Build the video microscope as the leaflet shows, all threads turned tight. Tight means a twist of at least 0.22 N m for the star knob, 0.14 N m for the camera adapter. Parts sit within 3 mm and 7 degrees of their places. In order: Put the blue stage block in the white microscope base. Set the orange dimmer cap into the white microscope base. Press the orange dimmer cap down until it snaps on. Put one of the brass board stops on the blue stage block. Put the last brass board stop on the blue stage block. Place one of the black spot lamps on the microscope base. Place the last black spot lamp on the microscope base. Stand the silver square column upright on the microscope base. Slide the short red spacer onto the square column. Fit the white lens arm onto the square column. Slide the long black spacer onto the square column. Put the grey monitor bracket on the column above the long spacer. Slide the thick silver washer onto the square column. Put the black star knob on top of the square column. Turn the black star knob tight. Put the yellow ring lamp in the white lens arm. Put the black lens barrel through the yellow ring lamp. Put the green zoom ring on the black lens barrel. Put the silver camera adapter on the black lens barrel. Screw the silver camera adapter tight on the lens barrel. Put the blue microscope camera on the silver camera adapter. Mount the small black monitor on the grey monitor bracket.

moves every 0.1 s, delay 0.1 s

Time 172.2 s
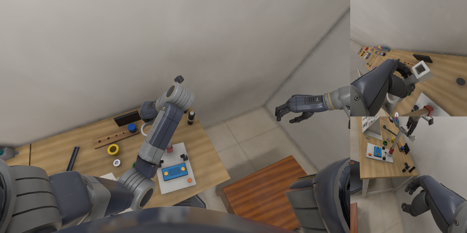C561 R614639325500600500407500537033t515523624i524570625m506570625r490540566l479539559e628553252 L479646332500600501596500472018t516469624i524436625m505436625r490457556l478458551e472627260 E500560

L506478477500493500500e539485478
L510472470500489500500e549475472
L516472464499485500500t501472489m500513494e555464467
L521475461499480500500e556454467
L526482462499475501500e551447471
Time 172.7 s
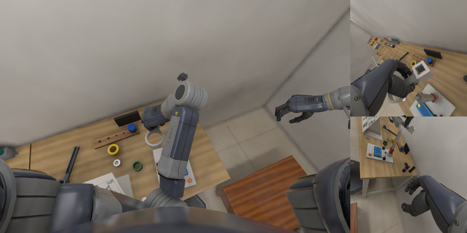C561 R614639326500600500407500537033t515523624i524570625m506570625r490540566l479539559e628553252 L485632316501600500600499493018t516469624i524436625m506436625r490457556l478458551e495616246 E500560

L529492467499472501500e543444478
L524501476500476500500e531453486
L514509485500485500500e517471492
L505514492500493500500e508483495
L500516497e505488497
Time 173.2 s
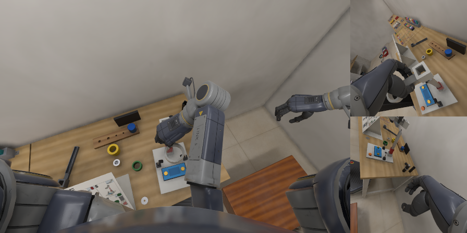C561 R613639326500600500407500537033t515523624i524570625m506570625r490540566l479539559e627552253 L496631303500600499595500530018t515469624i524436625m506436625r490457556l478458551e513592235 E500560

L499513498e504492499
hold
hold
hold
L498499499
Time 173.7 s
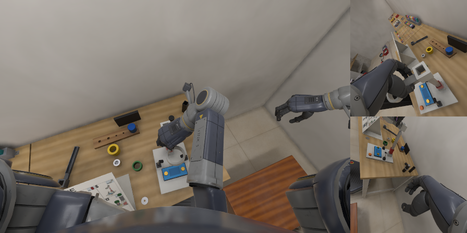C561 R613639326500600500407500537033t515523624i524570625m506570625r490540566l479539559e628552253 L497636302500600499595500532018t515469624i524436625m506436625r490457556l478458551e515589233 E500560

L498498499502500500500
L498495499504501502500e501496495
L499496499504501502500e502493494
L499500499e502493497
L499502499501500501500e502495500
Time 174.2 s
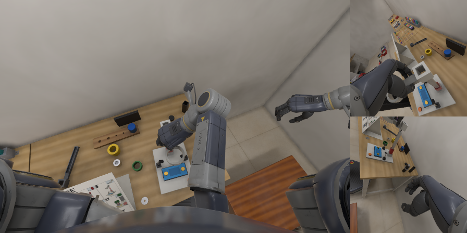C561 R613639326500600500407500537033t515523624i524570625m506570625r490540566l479539559e628553253 L497636303498600504595501531018t515469624i524436625m506436625r490457556l478458551e515587231 E500560

hold
hold
hold
hold
L499507497e501496498
L500514495501500499500e502493497
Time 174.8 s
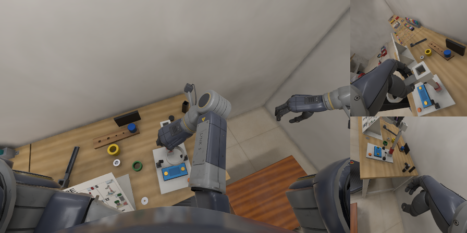C561 R613639326500600500407500537033t515523624i524570625m506570625r490540566l479539559e628553253 L497636303497600504595502531018t515469624i524436625m506436625r490457556l478458551e516586231 E500560

L501512496e502495498
L500506498e501499500
L499503499e500501501
L498503499e499502501
L498504499e499502501
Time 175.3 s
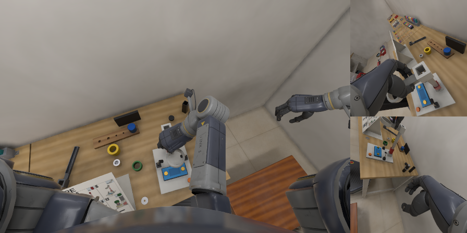C561 R613639326500600500407500537033t515523624i524570625m506570625r490540566l479539559e628552253 L497641302498600505595501531018t515469624i524436625m506436625r490457556l478458551e516585230 E500560

L499503498e500501501
L499501498e500500501
hold
hold
Lt503472489i497515495
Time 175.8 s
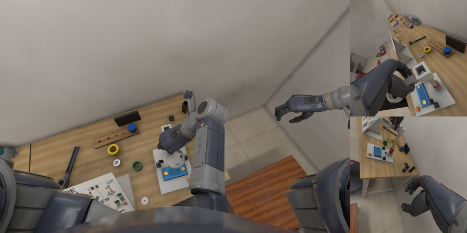C561 R613639326500600500407500537033t515523624i524570625m506570625r490540566l479539559e628553253 L497643302498600505595501531018t515469624i524436625m506436625r490457556l478458551e516586230 E500560

L499501499
L499508499
L499516499
L498523499
L498528498
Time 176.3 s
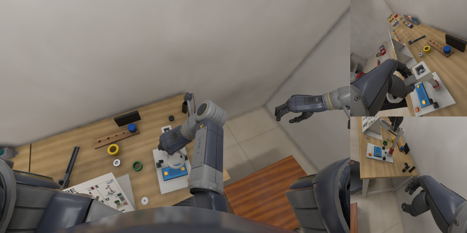C561 R613639326500600500407500537033t515523624i524570625m506570625r490540566l479539559e628553253 L497647302498600505595501531018t515469624i523436625m506436625r490457556l478458551e515588230 E500560

L499531498e496510505
L499531499e497509506
L499531499e496511507
L499531498e495512507
L499530498e495511508
